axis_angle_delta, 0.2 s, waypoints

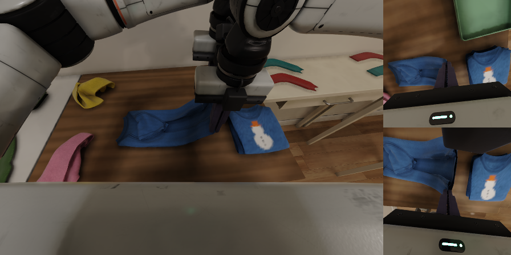R 327 -63 123, 0 5 -100, 2 -100 -5, 3. L 462 -59 124, 0 6 -100, 2 -100 -6, 4. Base. Head 0 58. Camera 139 0 423, 52 0 -85, 0 -100 0

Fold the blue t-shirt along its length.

right position: 0.0 1.5 3.0; rotation: 1.00 0.04 -0.01 1.1; gripper: 0.0
left position: 0.0 1.5 3.0; rotation: 0.96 0.29 0.01 1.1; gripper: 0.0
base: 0.0 0.0 0.0
